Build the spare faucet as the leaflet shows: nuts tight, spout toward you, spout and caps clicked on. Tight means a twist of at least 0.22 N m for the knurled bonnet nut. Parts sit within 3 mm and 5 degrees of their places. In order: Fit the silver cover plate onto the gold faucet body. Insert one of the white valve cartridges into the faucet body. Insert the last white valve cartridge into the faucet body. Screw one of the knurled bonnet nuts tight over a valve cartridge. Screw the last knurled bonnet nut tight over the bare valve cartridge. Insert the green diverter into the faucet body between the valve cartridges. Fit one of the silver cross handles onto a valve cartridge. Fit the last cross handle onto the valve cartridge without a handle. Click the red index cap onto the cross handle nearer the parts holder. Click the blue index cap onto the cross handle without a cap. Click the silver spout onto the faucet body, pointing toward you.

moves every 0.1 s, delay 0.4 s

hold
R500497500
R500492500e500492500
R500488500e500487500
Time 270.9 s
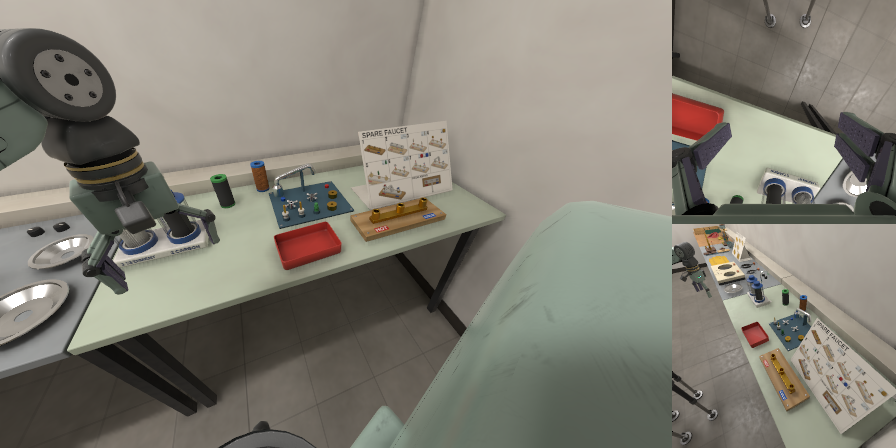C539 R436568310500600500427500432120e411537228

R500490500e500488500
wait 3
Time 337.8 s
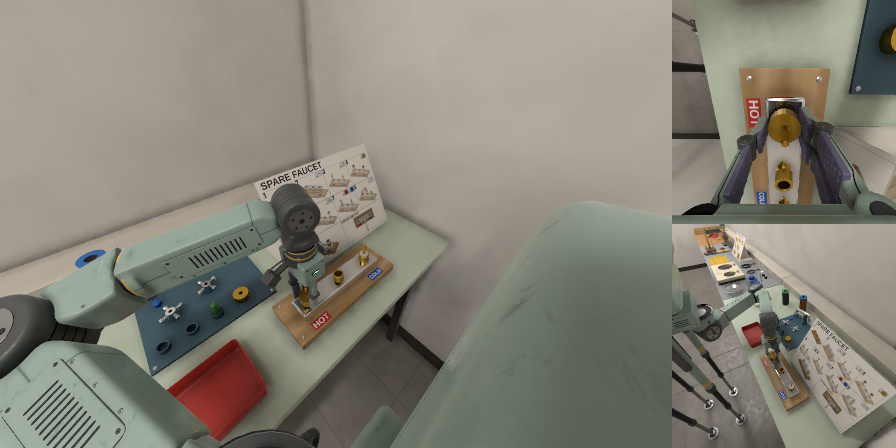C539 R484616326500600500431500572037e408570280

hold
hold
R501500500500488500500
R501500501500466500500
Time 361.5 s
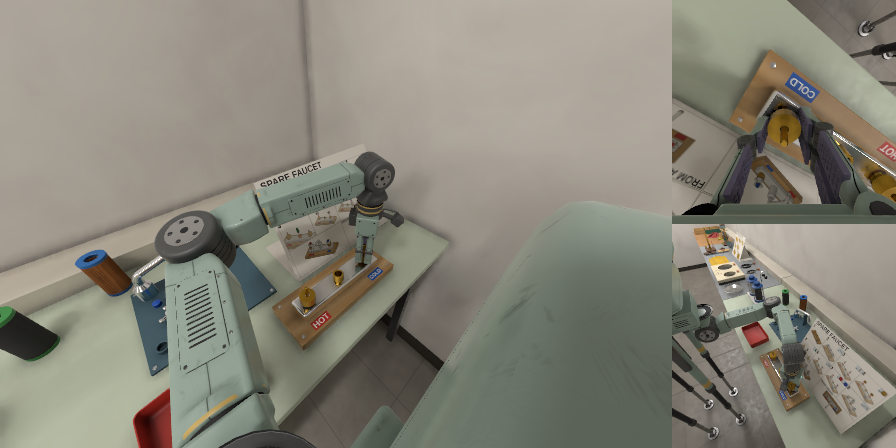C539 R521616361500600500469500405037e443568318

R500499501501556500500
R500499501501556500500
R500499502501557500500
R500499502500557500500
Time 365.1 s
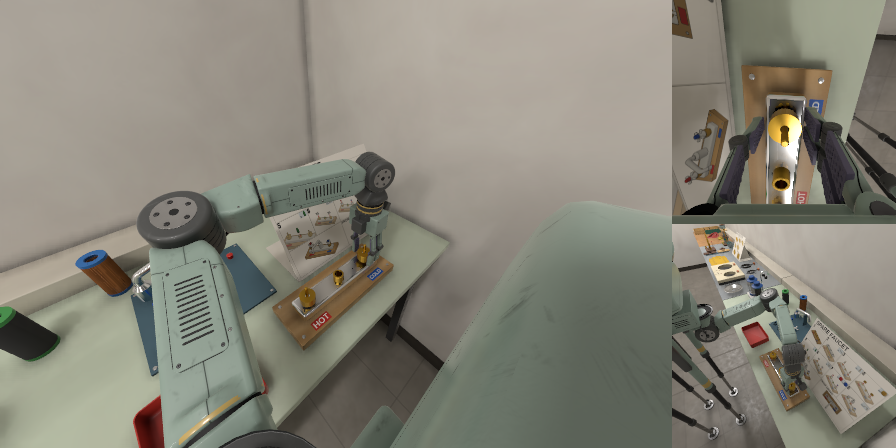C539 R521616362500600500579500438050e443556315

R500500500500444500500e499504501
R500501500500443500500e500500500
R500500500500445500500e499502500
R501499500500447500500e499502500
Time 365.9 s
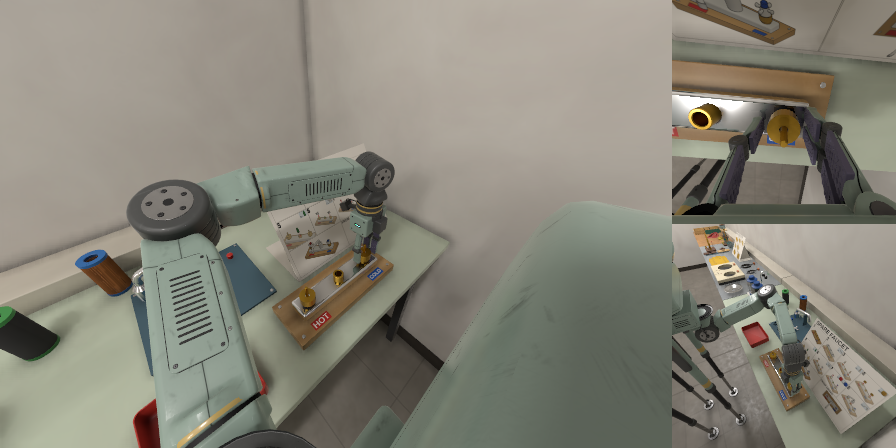C539 R520615362500600500559500581050e444552314

R500500500500500500478
hold
hold
hold
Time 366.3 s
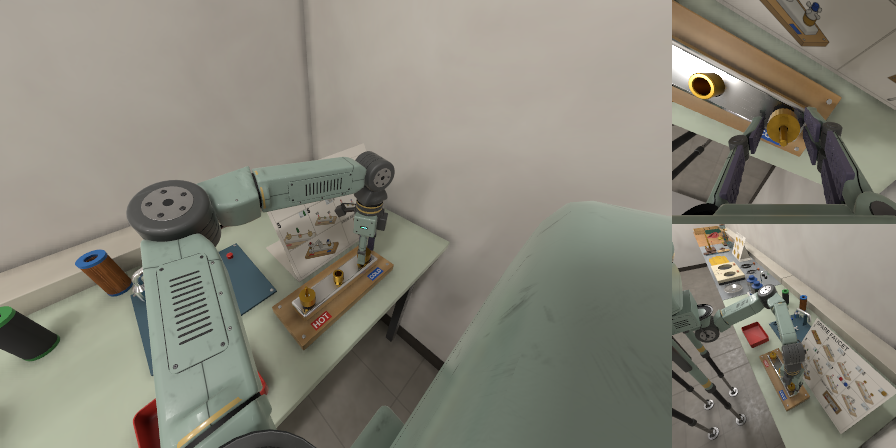C539 R521615362500600500532500595050e444551314

hold
hold
hold
hold
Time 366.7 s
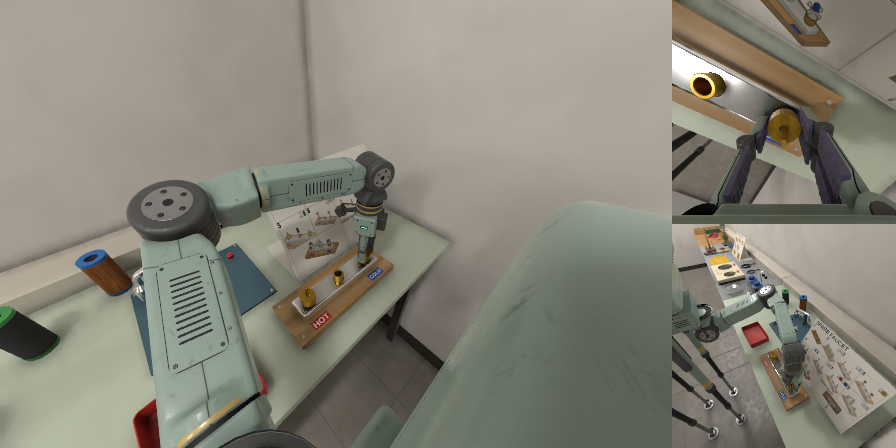C539 R520615361500600500532500595037e444551314

R500500501501504500500
R500500501501522500500
R500500501500543500500
R501500501500554500500
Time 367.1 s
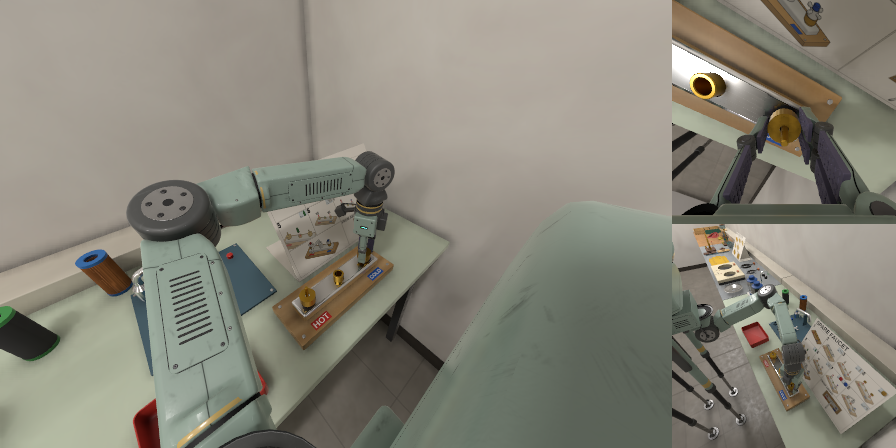C539 R520615361500600500532500595037e444551314

R500500501500556500500
R500500501500556500500
R500500500500557500500
R500500500500557500500
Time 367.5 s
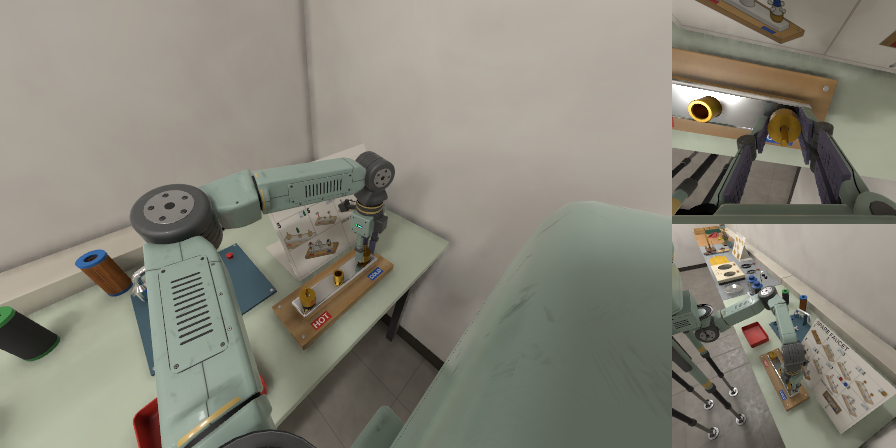C539 R520615361500600500567500575037e443553315

R500500500500556500500e498515503
R500500500500557500500
R500500500500557500500
R500500500500557500500
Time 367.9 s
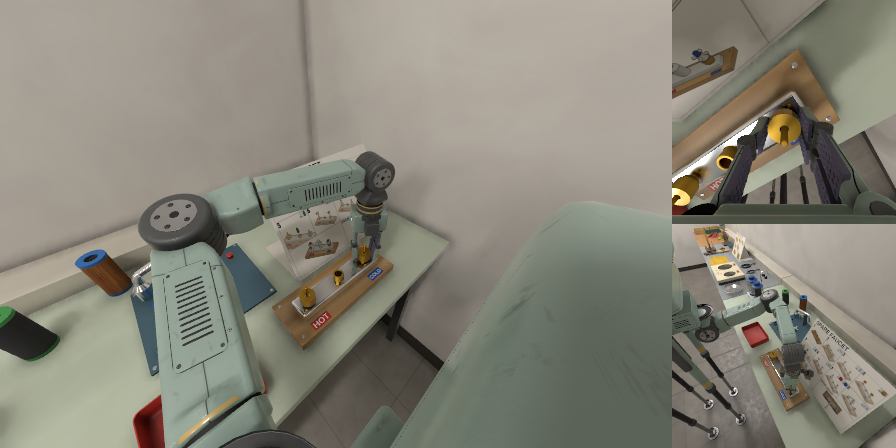C539 R521615362500600500600500504037e443558316

R500500500500557500500
R499500501500557500500
R499500501500555500500
R499500501500555500500
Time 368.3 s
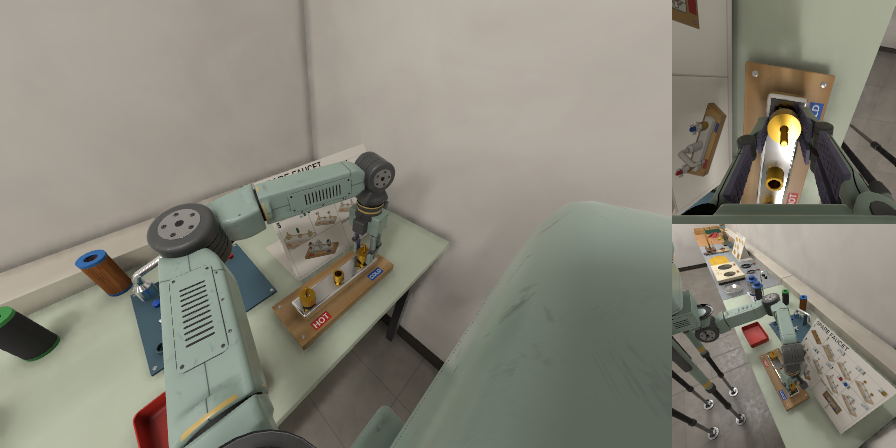C539 R521616362500600500572500431037e442563317

R499500501500555500500
R499500501500556500500e501509502
R499500501500556501500
R499500501500556501500e500494499
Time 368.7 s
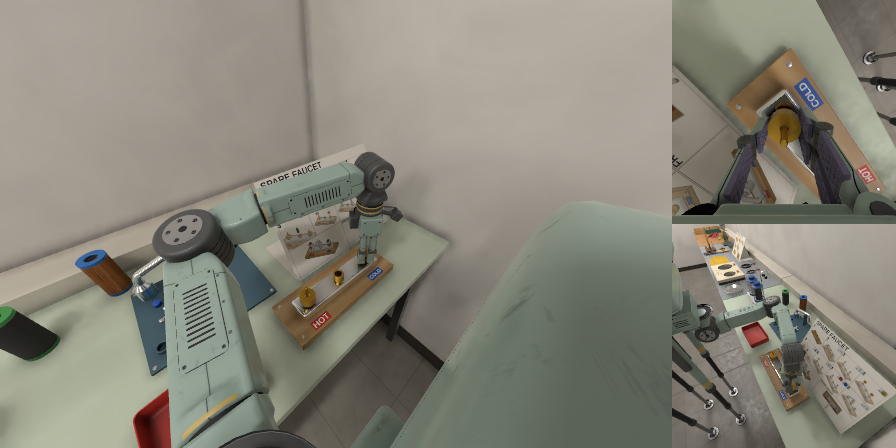C539 R521616362500600500499500400037e442567318

R499500501500556501500
R499500501500556501500
R499500502500557500500
R500500502500556500500
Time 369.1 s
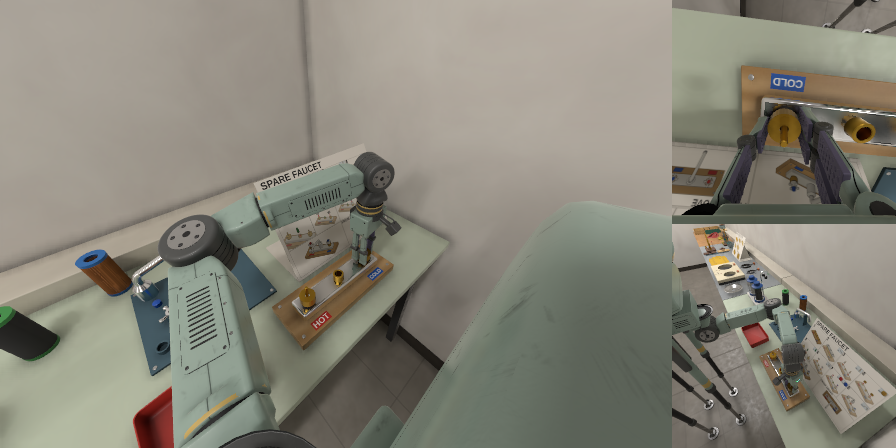C539 R521616361500600500427500431037e443570318

R500500502501556500500
R500500502501555500500
R500500501501552500500
R500500501501533500500
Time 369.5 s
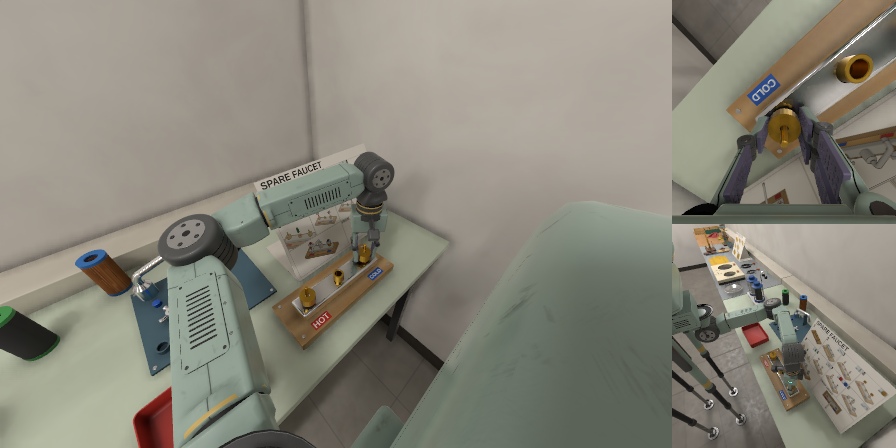C539 R521616361500600499400500505037e443570318

R500500501501514500500
hold
hold
R500500502501499500513
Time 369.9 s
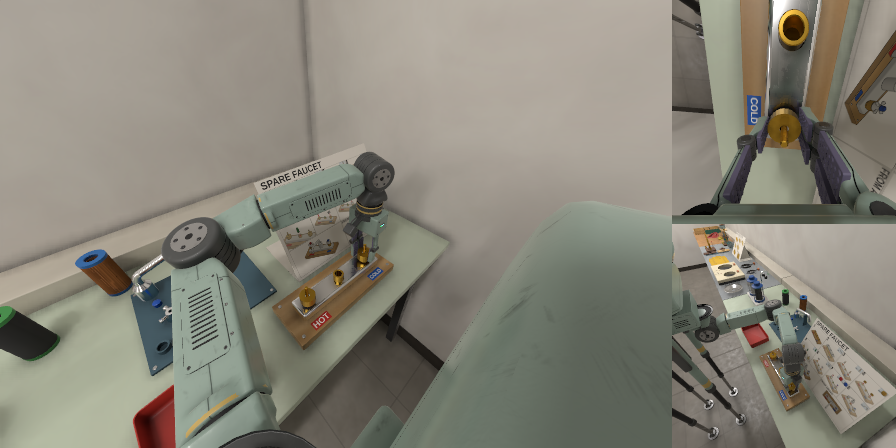C539 R521616361500600500431500572037e443572319

hold
hold
hold
R500500499500500500500
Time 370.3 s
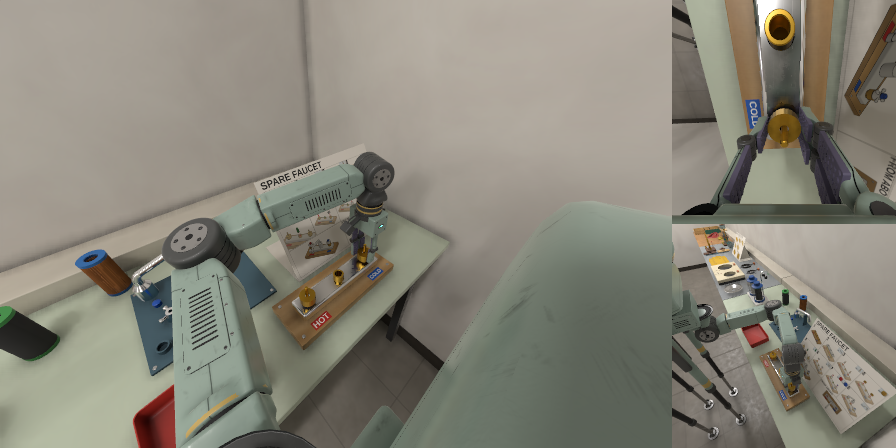C539 R521616361500600500435500576037e443572319

hold
R500500500500496500500
R500500500500477500500
R500500500500457500500
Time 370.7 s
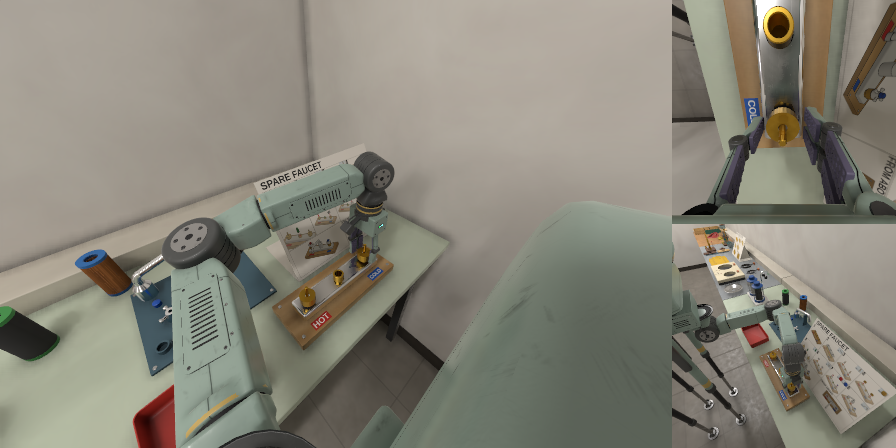C539 R521616362500600500434500575050e443572319

R500500500500447500500
R501500500500445500500
R500500500500443500500
R500500500500444500500
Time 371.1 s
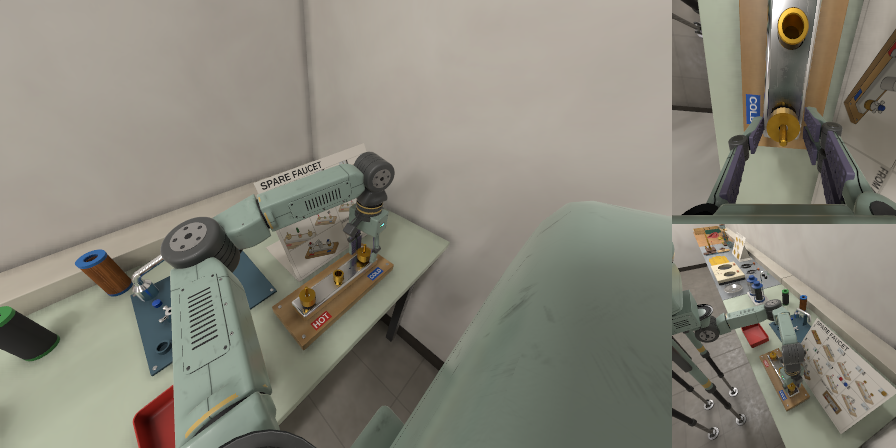C539 R521616362500600500420500559050e443571319

R500500500500443499500e499497499
R500500501500444499500
R500500500500444500500
R500500500500444500500
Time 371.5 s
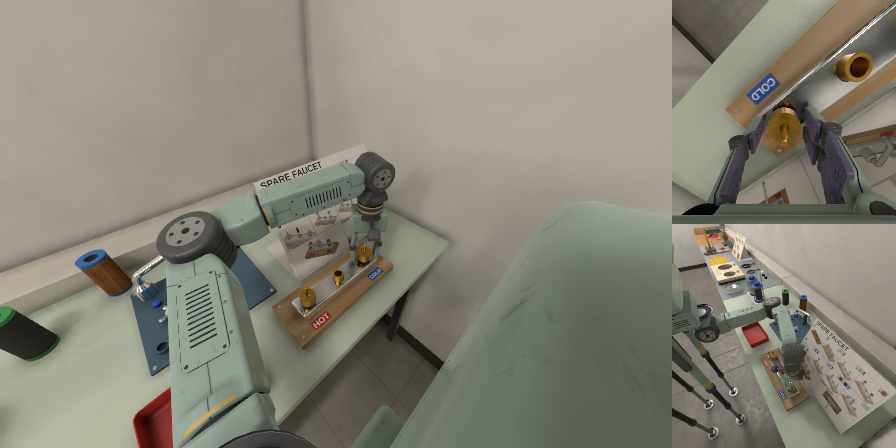C539 R521616362499600500401499484050e443568318

R500500500500443500500
R499500500500444500500
R499499500500444500500
R500500500500445500500
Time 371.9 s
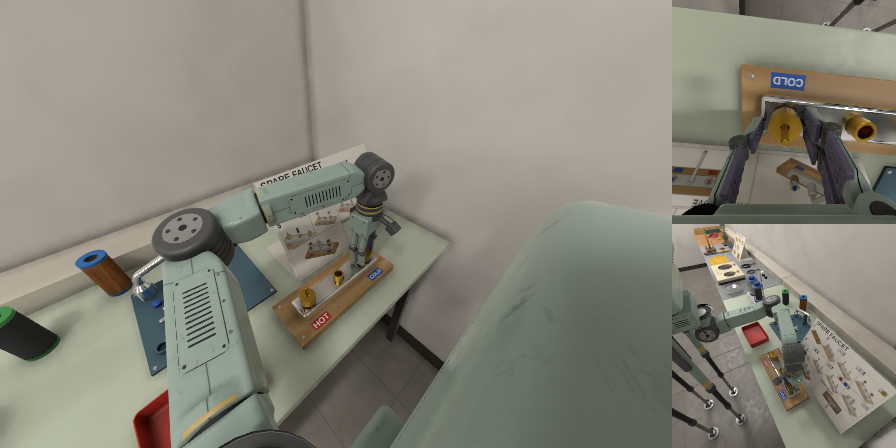C539 R521616362500600500443500418050e443566318

R500500500500443500500
R500500500500444500500
R500500500500443500500
R500499500500443500500
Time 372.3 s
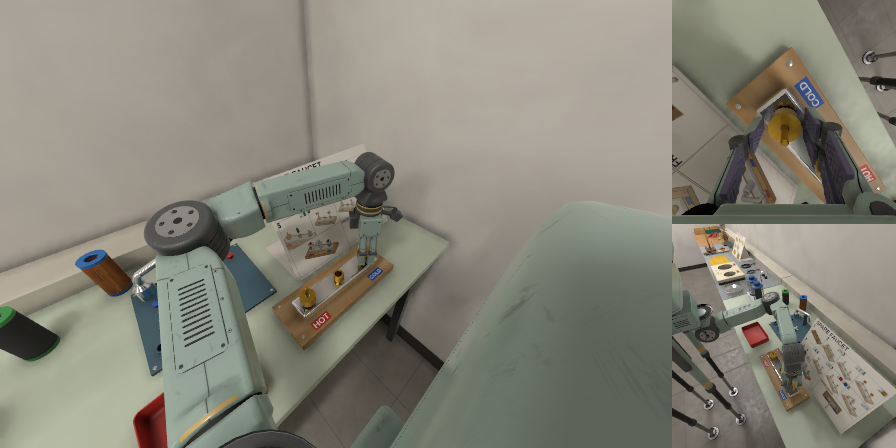C539 R521616362500600500519500402050e442562317

R500500500500444500500
R500500500500444500500e501490497
R500500500500444500500
R500500500500443500500e500497499
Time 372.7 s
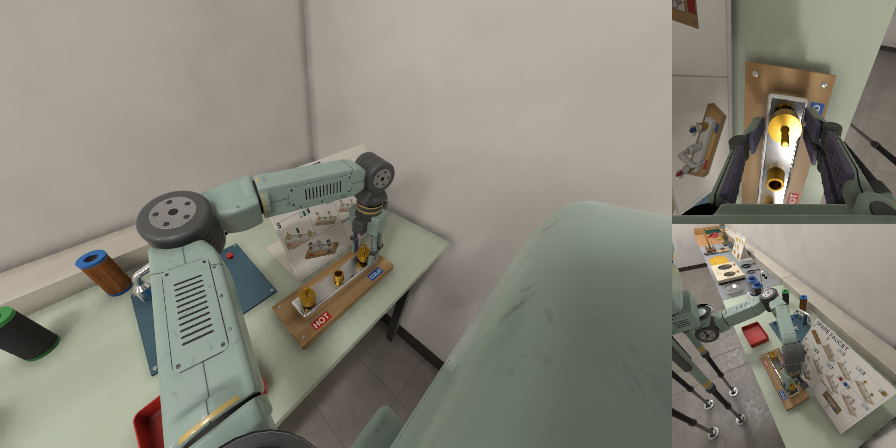C539 R521616362500600500584500446050e443557315

R500500500501444500500e499502500
R500500500500444500500
R500500500500445500500e501499500
R501499500500448500500e499504501
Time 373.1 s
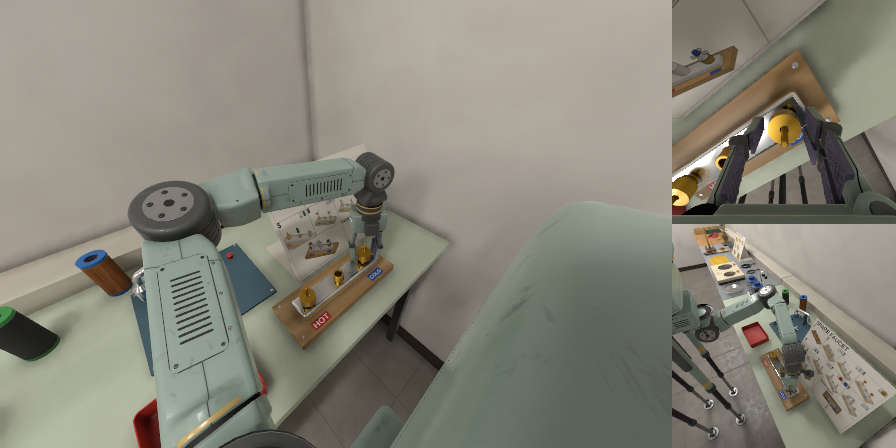C539 R520616362500600500597500524050e444552314

R500500499500466500500
R500500500500486500500
R500500500500498500500
hold
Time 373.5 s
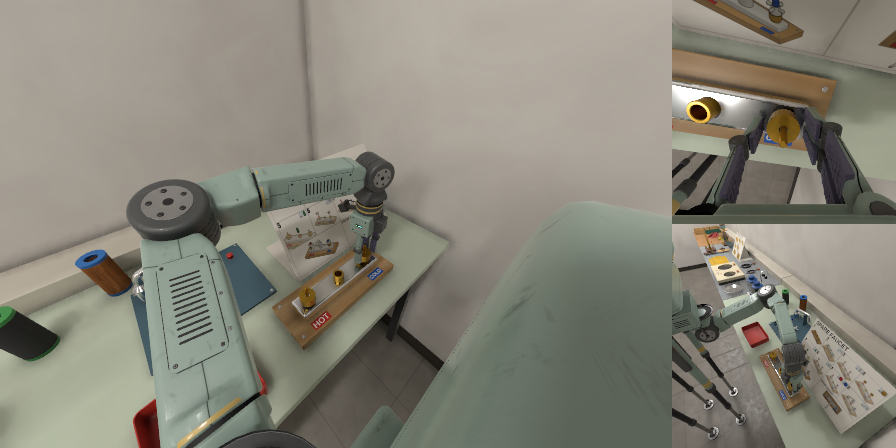C539 R520616362500600500551500586050e444551314

R500500500500501500478
R500500500500500500500
hold
hold
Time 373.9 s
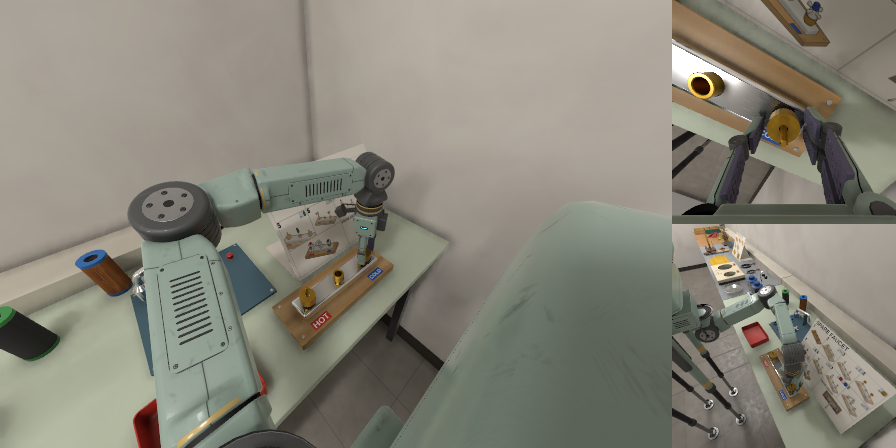C539 R521616362500600500532500595050e444552314

hold
hold
hold
hold
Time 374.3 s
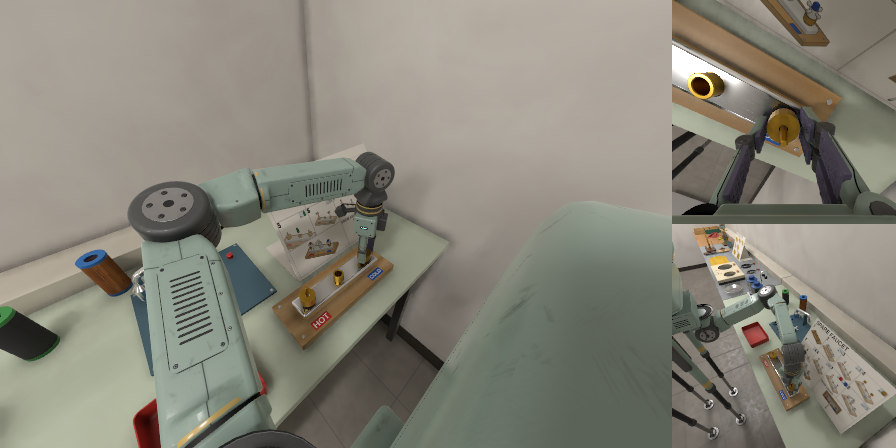C539 R521616361500600500532500595038e444552314

R500500501500504500500
R500500501500523500500
R500500501500544500500
R500500501500555500500
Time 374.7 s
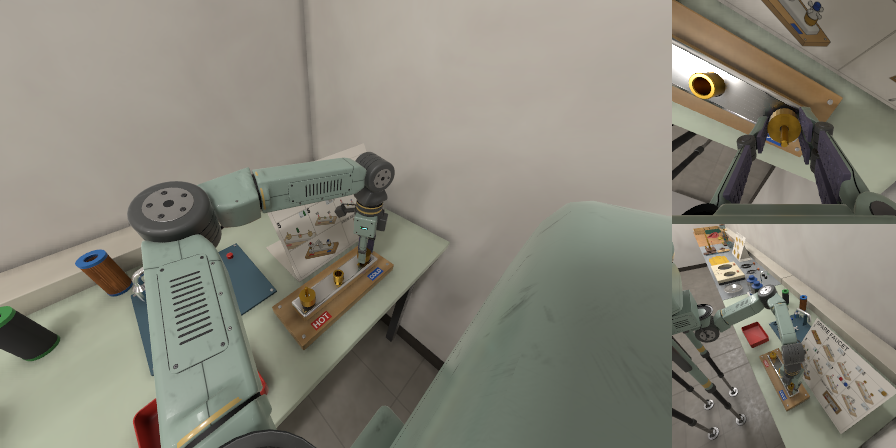C539 R521616361500600500532500595037e444552314

R500500501500558500500
R500500501500558500500
R500500501500559500500
R500500501500558500500
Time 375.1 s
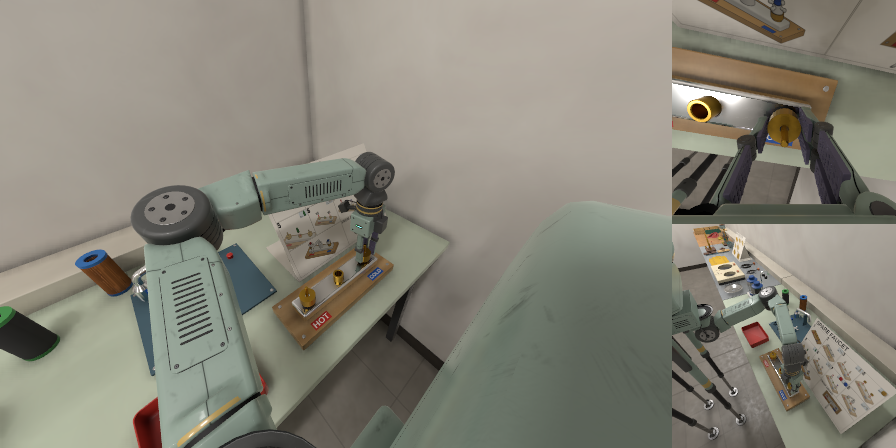C539 R520616361500600500567500575037e443554315

R500500501500558500500e500515504
R500500501500557500500
R500500501500557500500
R500500501500557500500
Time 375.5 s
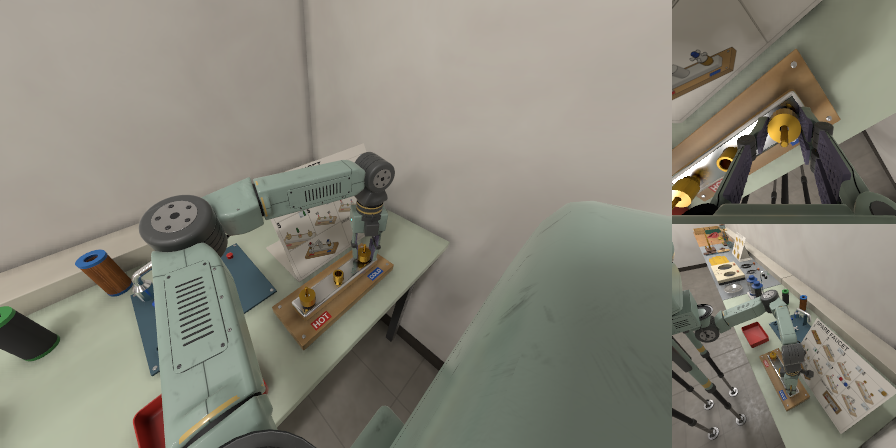C539 R521616362500600500600500501037e443559316

R500500501500557500500
R500500501500558500500
R499500501500559500500
R499500501500557500500
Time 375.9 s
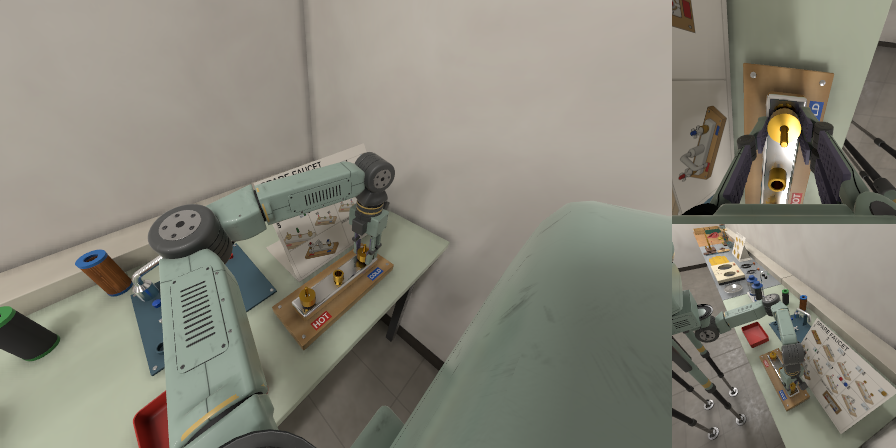C539 R521616362500600500569500428037e442564317

R499500501500558500500
R500500501500557500500e501510502
R500500501500558500500e501502501
R499500501500558500500e500493499
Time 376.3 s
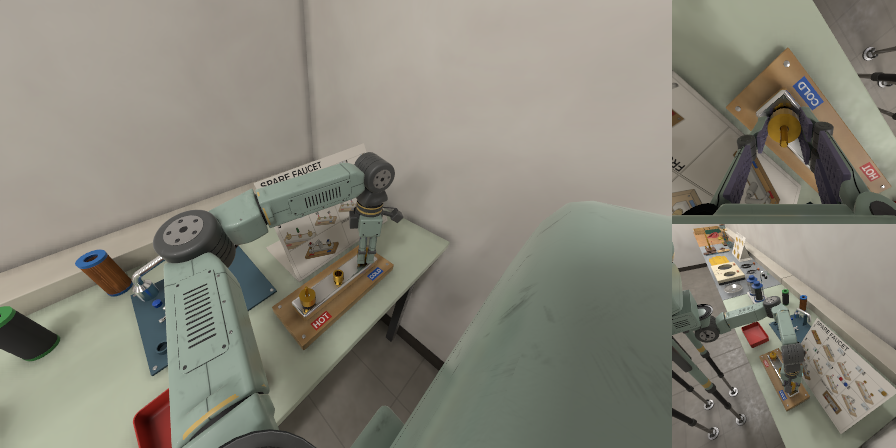C539 R521616362500600500493500400037e442567318

R499500501500556500500
R499500501500549501500
R500500501500539500500
R500500501501528500500
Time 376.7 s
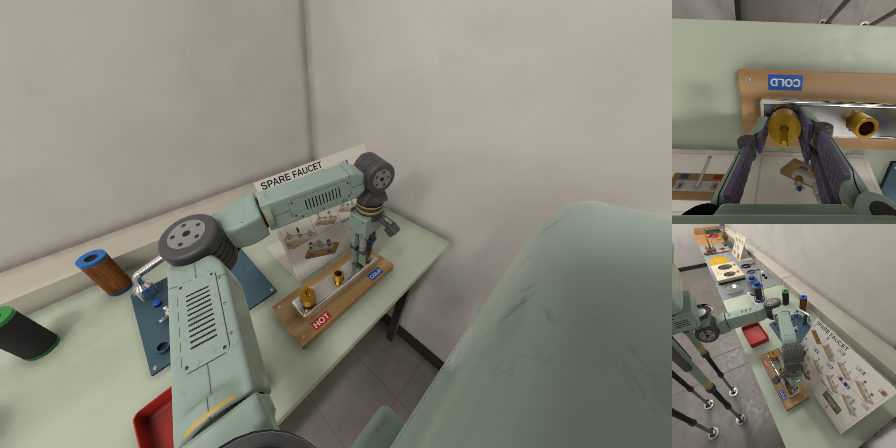C539 R521616361500600500423500436037e443570318

R500500501501520500500
R499500501500511500500
hold
hold
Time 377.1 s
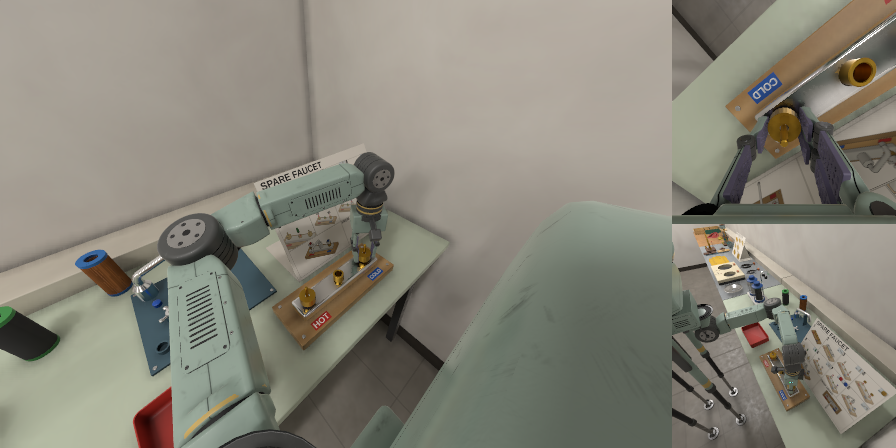C539 R521616361500600499400500494037e443569318

R500500501501508500500
R500500501501513500500
R500500502501511500500
R500500502
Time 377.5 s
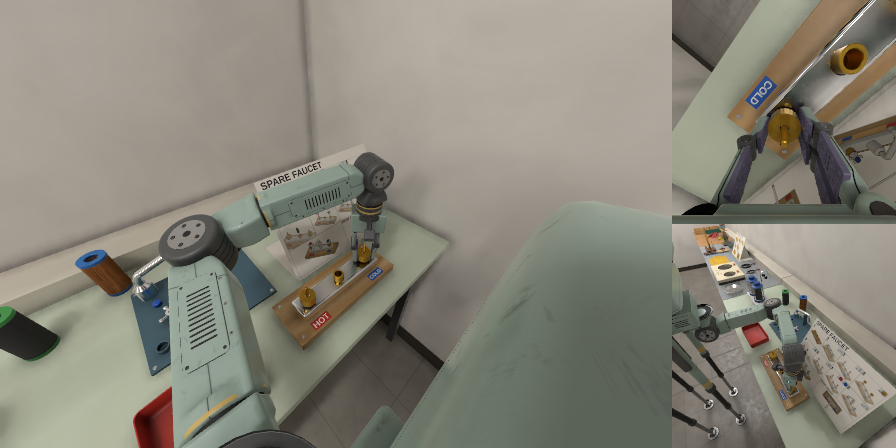C539 R521616361500600499400500507037e443570318

hold
hold
R500500502501501500517
hold
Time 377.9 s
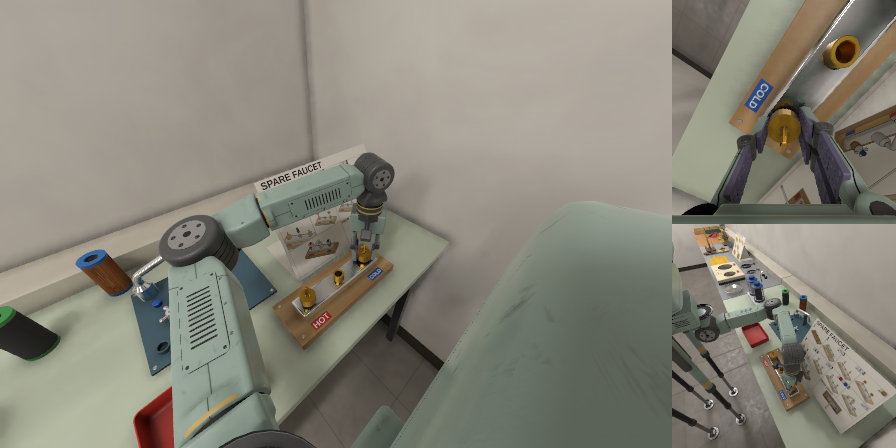C539 R521616361500600499402500519037e443570318

hold
hold
hold
hold
R500493500
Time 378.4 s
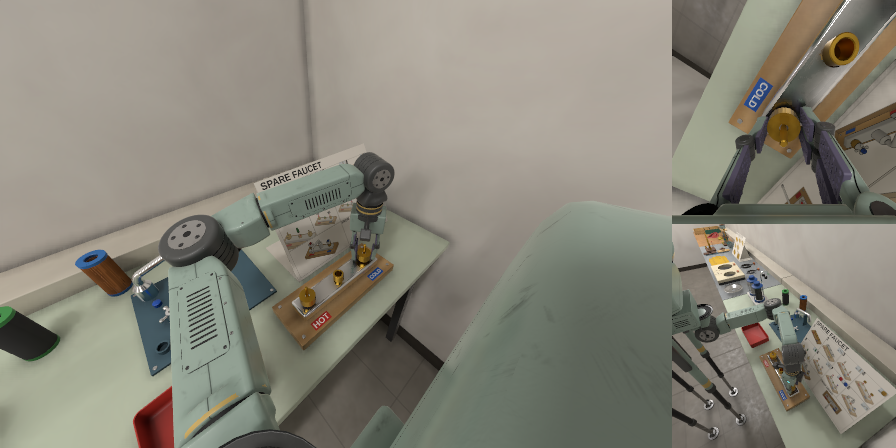C539 R521616362500600500402500519042e443570318

R500481500e502481498
R496469498500499500500e499468493
R489460496500498500500
R476465490500496500500
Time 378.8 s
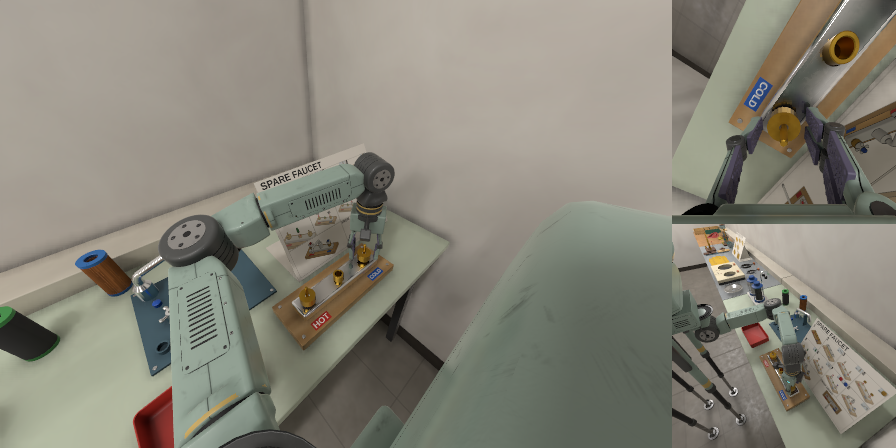C539 R521616362500600500402500520054e443570318

R462479485499494500500
R451491481499492500500e462483464
R448497480500492500500e460483458
R447500479500492500500
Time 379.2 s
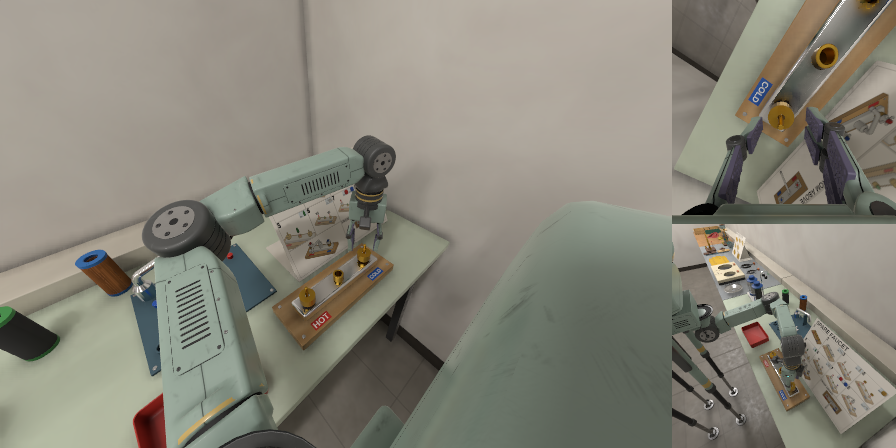C539 R519604361500600501402500518054e442560316

R449501479499492500500
R448503480499492500500
R448503480499492500500
R448504480499492501500
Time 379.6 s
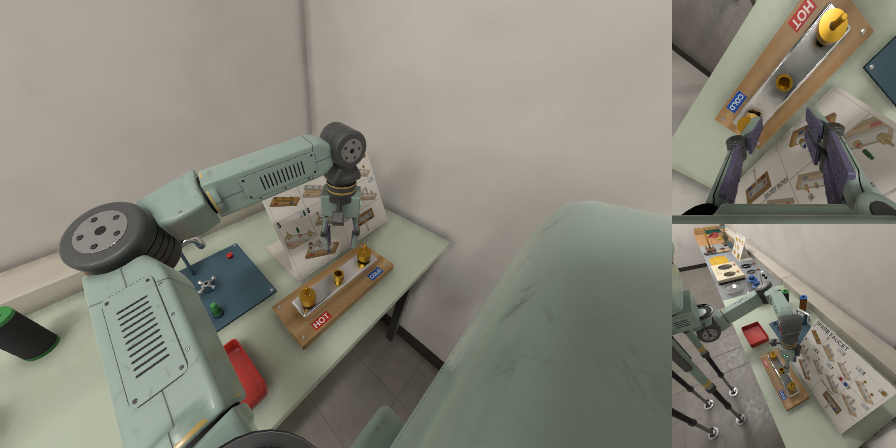C539 R501599354500600501400500508054e428554302

R449505480499492501500e478498453
R450506480500492500500e482491449
R450506480500492500500e484496450
R449507480500492500500
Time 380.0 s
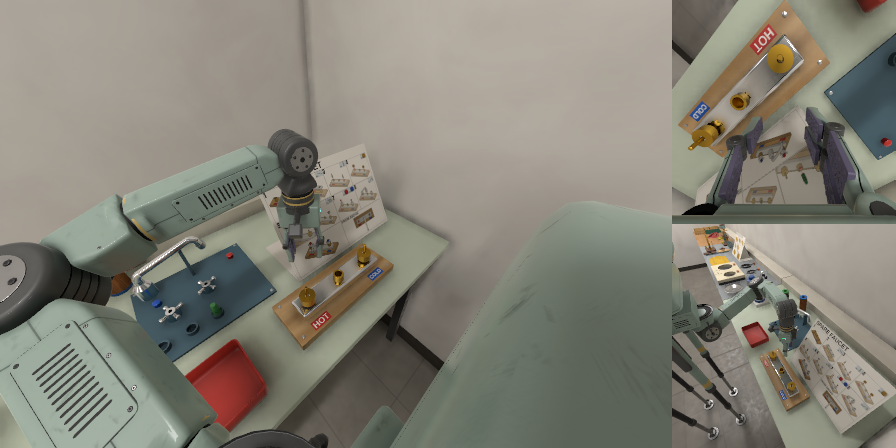C539 R479599345501600501400501497054e414557285

R450509481499492501500
R449510480499492501500
R450511480500492501500
R456513483500493500500
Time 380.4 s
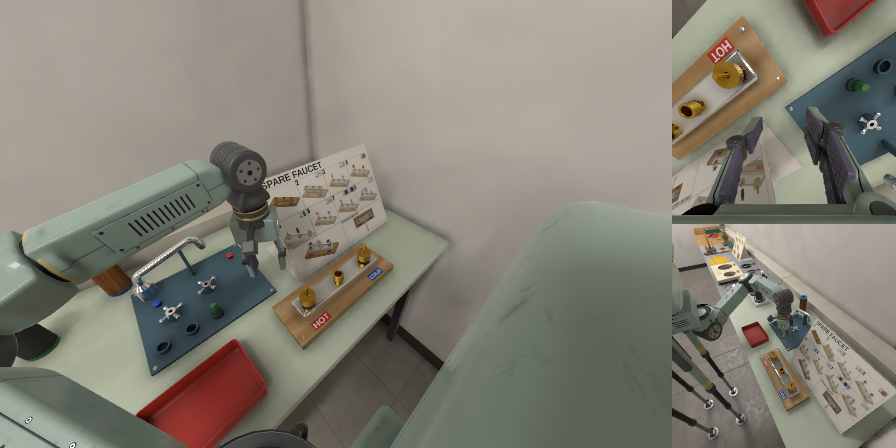C539 R458602337501600501401501485054e405556264

R464515486500494500500
R478512492500496501500
R490506496
hold
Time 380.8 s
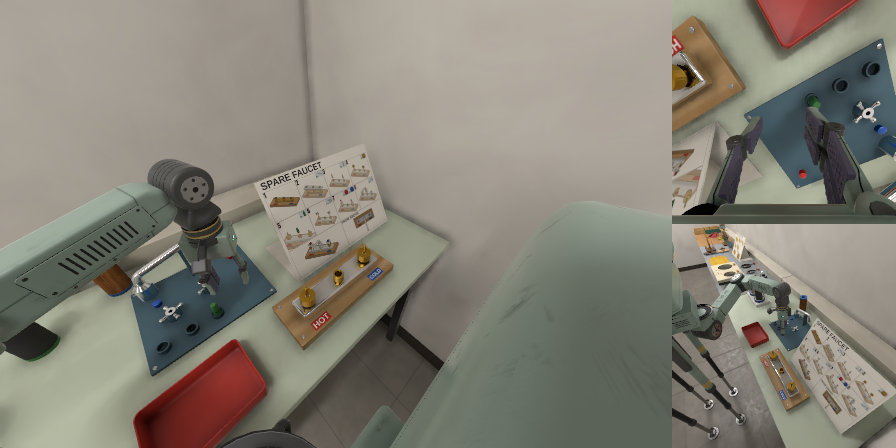C539 R437606328500600500403500474054e401561247

hold
hold
hold
hold
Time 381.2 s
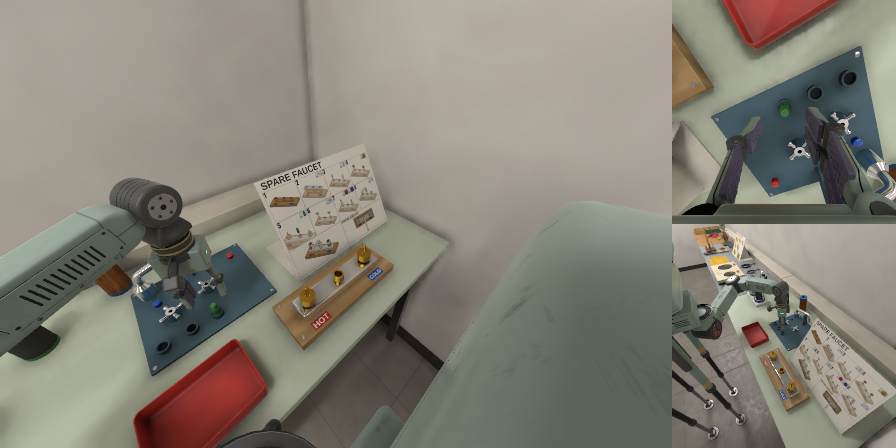C539 R427611324500600501405500468054e400565239

hold
hold
R500500500500500500480
hold
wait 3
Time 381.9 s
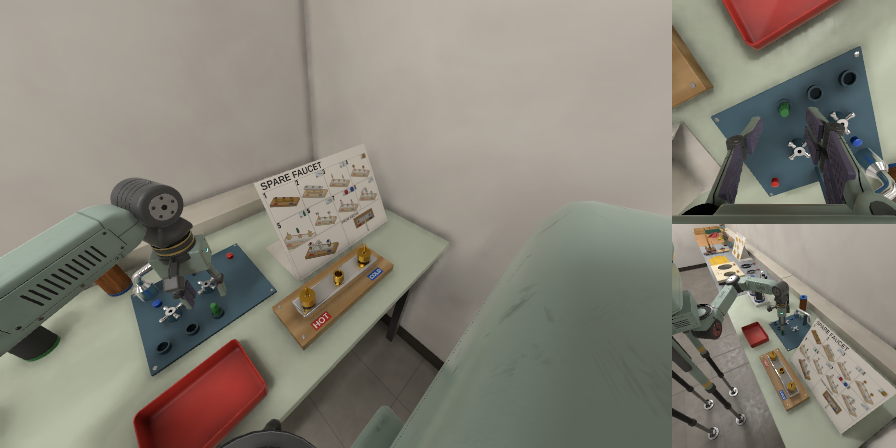C539 R427610324500600500405500468054e400565239

hold
R500508500
R500522500
R500529499
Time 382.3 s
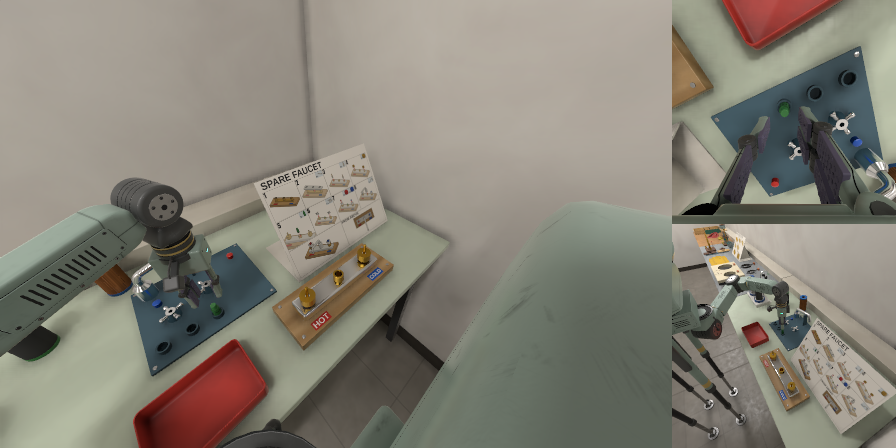C539 R427610324500600500405500468033e400565239

R500525499
R500515499
R500506500
hold
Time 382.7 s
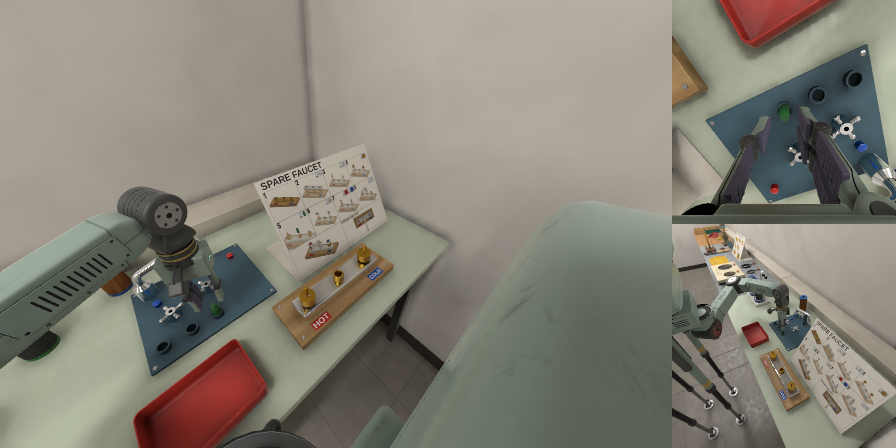C539 R427616324500600500405500468034e400567239

hold
R500500500500500500466
hold
hold
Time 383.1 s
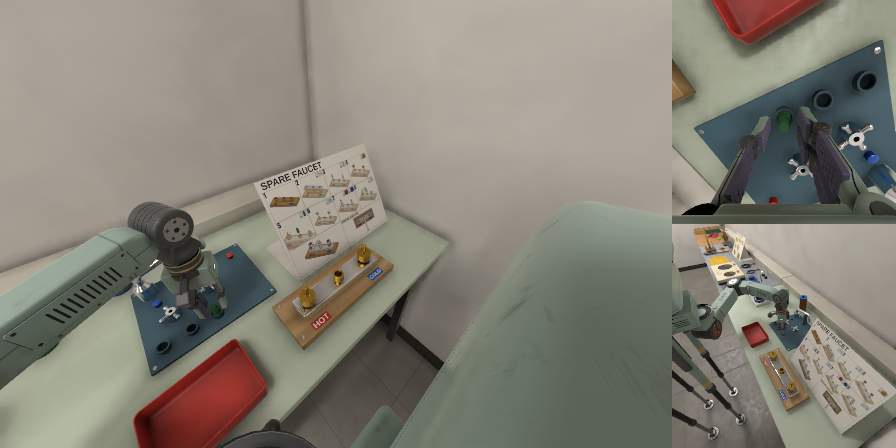C539 R427622324500600500405500468034e399570238

hold
hold
hold
hold
hold
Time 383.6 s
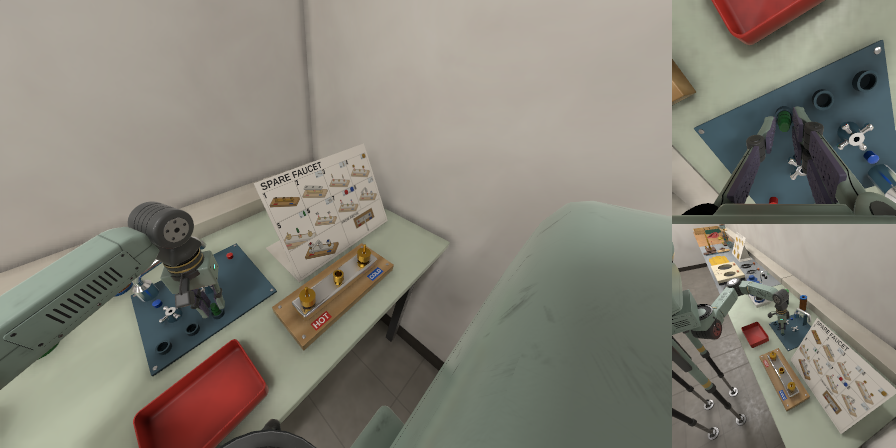C539 R427622324500600500405500468017e399570238

hold
hold
R500498500
R500488500
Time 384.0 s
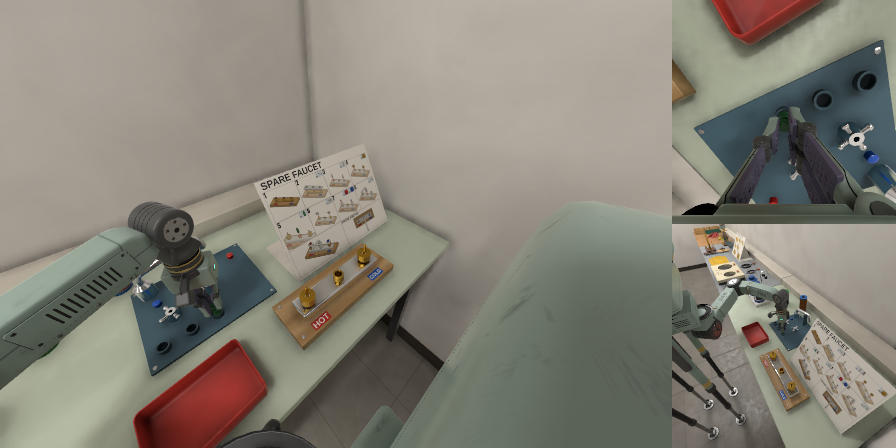C539 R427622324500600500405500468010e399570238

R502476501
R514469504
R527468507
R539474510
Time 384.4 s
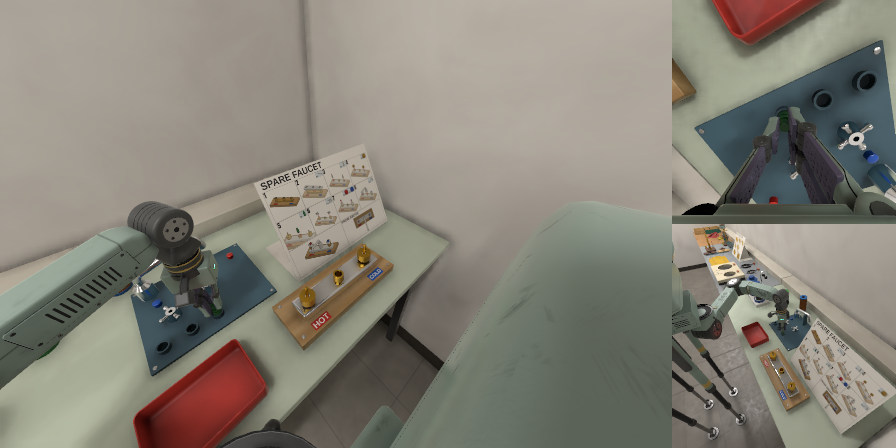C539 R427621324500600500405500468010e399570238

R546482512
R549487513
R550489514
R551491514
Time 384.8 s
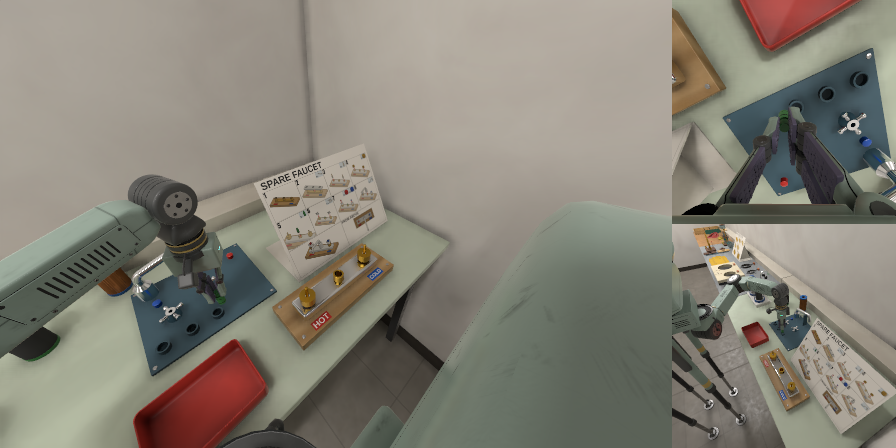C539 R434608326499600501405499468010e400564242

R550493513
R550494513e516484537
R551495513
R550496513500500499500
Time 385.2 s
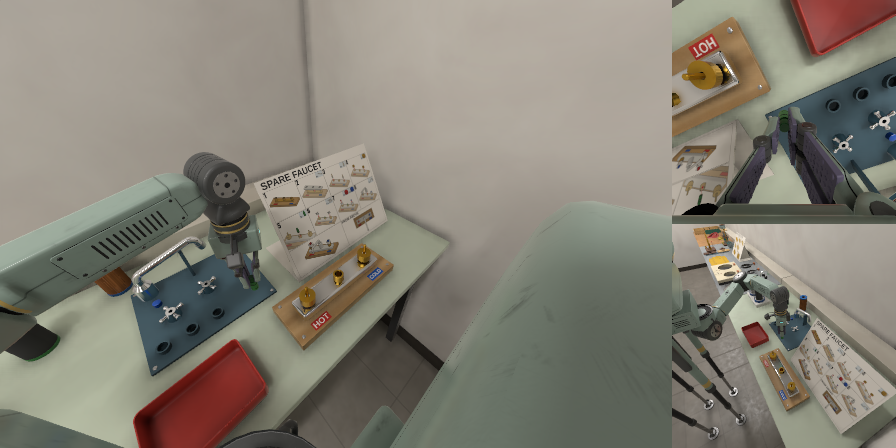C539 R455603331499600500405499468010e403557256

R552497514
R551499514
R549502513e525507544
R541507511e521513538
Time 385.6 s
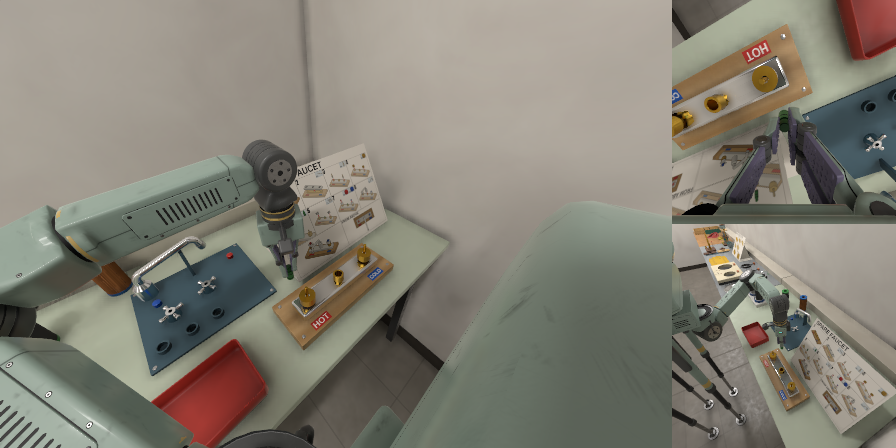C539 R476600337499600500405499468010e410550273

R531510508e517510527
R516507505
R505502501
hold
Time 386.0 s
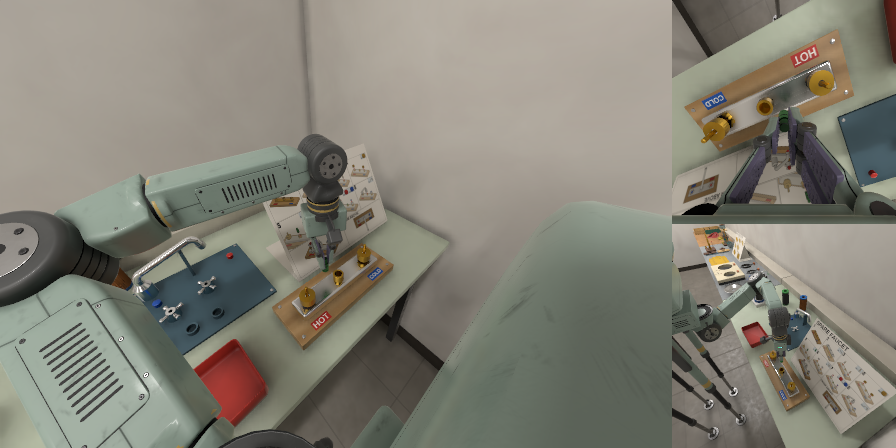C539 R496601343500600500405500468010e421548290

hold
R500504500
R500508499
R500511499
